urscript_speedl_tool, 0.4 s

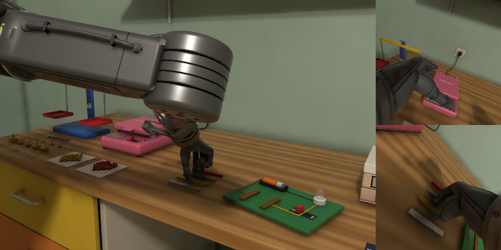R 14 310 761, 0 100 -2, 55 2 83, 20, tips 13 23 105, 20 56 106, 5 56 105, -9 34 55, -18 32 50. L -273 89 976, 84 55 1, 0 2 -100, 81, tips 13 10 103, 18 -89 104, 3 -89 105, -11 -90 102, -24 -88 86. Camera 326, 0 23 97, 100 -1 0

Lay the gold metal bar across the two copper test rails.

speedl(in_tool([0.001, 0.002, 0.006, 0.00, 0.00, 0.00]), a=5) # right
rq_move(196) # right
set_thumb([0.000, 0.008, 0.000]) # right
set_index([0.000, -0.006, 0.001]) # right
set_middle([0.000, -0.005, 0.000]) # right
set_ring([0.000, 0.000, 0.000]) # right
set_little([0.000, 0.000, 0.000]) # right
speedl(in_tool([0.000, 0.000, 0.000, 0.00, 0.00, 0.00]), a=5) # left
rq_move(0) # left
set_thumb([0.000, 0.000, 0.000]) # left
set_index([0.000, 0.000, 0.000]) # left
set_middle([0.000, 0.000, 0.000]) # left
set_ring([0.000, 0.000, 0.000]) # left
set_little([0.000, 0.000, 0.000]) # left
